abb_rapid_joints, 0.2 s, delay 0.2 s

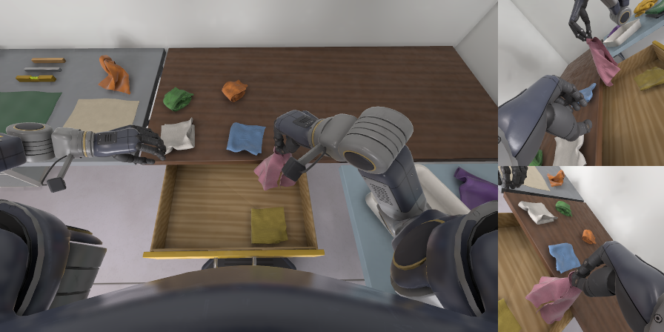R joints 44 40 -67 139 35 -100 25, 357 -78 995, 10 7 -99, 84 52 12, 0, tips 17 42 125, 22 49 125, 8 52 127, -13 47 121, -28 49 109. L joints 83 99 -129 97 -2 56 59, 366 257 926, 12 -44 -89, -23 86 -46, 24, tips 15 -27 124, 21 -66 125, 4 -67 125, -12 -67 121, -27 -68 109. Torso joints 572. Base. Head 0 63. Camera 95 1 1413, 45 0 -89, 0 -100 0
T_ROB_R: MoveAbsJ [44.3,39.6,-66.7,139.2,35.5,-100.2,25.4], vmax, fine, tool0;
T_ROB_R: g_MoveTo 0.0;
T_ROB_R: Set_thumb [17.0,41.6,124.7];
T_ROB_R: Set_index [21.7,48.9,125.2];
T_ROB_R: Set_middle [8.2,51.9,126.7];
T_ROB_R: Set_ring [-12.6,47.1,121.3];
T_ROB_R: Set_little [-27.9,48.9,109.3];
T_ROB_L: MoveAbsJ [82.7,98.6,-128.6,96.7,-1.8,56.0,58.5], vmax, fine, tool0;
T_ROB_L: g_MoveTo 24.3;
T_ROB_L: Set_thumb [14.8,-26.9,124.3];
T_ROB_L: Set_index [21.3,-65.9,125.4];
T_ROB_L: Set_middle [4.0,-66.5,125.0];
T_ROB_L: Set_ring [-12.3,-67.0,121.4];
T_ROB_L: Set_little [-27.2,-68.4,108.7];
Set_torso [572.3];
Set_base [0.0,0.0,0.0];
Set_head [0.1,63.1];

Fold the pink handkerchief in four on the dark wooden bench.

T_ROB_R: MoveAbsJ [44.9,48.9,-50.0,137.0,54.8,-101.4,20.5], vmax, fine, tool0;
T_ROB_R: Set_thumb [20.9,82.0,101.2];
T_ROB_R: Set_index [18.3,27.3,114.0];
T_ROB_R: Set_middle [4.8,37.7,119.1];
T_ROB_R: Set_ring [-12.5,47.4,122.1];
T_ROB_R: Set_little [-27.7,49.6,109.3];
T_ROB_L: MoveAbsJ [82.2,98.2,-126.7,97.8,0.2,54.5,59.9], vmax, fine, tool0;
T_ROB_L: g_MoveTo 23.8;
T_ROB_L: Set_thumb [14.8,-26.2,124.0];
T_ROB_L: Set_ring [-12.2,-66.6,121.3];
T_ROB_L: Set_little [-27.3,-68.4,108.7];
Set_base [-0.2,0.0,0.0];
Set_head [0.0,63.1];
